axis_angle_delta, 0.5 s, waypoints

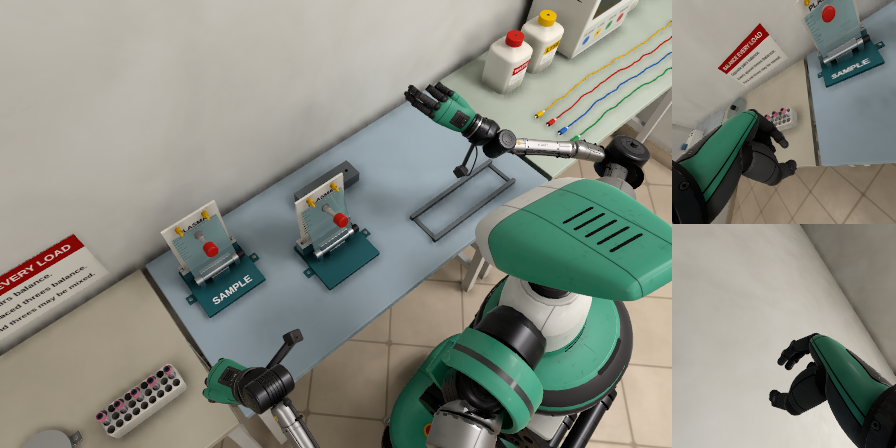R 529 -239 352, 98 -19 -2, 15 69 71, 39, tips 15 20 124, 23 73 125, 6 74 125, -10 40 66, -21 39 59. L 410 486 196, -1 8 -100, -98 -21 0, 10, tips 15 -29 125, 15 -65 125, 7 -43 74, -10 -41 66, -22 -39 60. Base. Camera 79 531 1201, 36 -38 -85, -76 -65 -3

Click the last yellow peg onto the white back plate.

right position: 0.1 -0.5 0.3; rotation: 0.03 -0.49 -0.87 0.4; gripper: 3.9; thumb: 0.0 -0.1 0.0; index: 0.0 0.0 0.0; middle: 0.0 -0.1 0.0; ring: 0.0 0.0 -0.1; little: 0.0 0.0 0.0
left position: 0.0 0.0 0.0; gripper: 1.0; thumb: 0.0 0.0 -0.1; index: 0.0 0.0 0.0; middle: 0.0 0.0 0.0; ring: 0.0 0.0 0.0; little: 0.0 0.0 0.0
base: 0.0 0.0 0.0
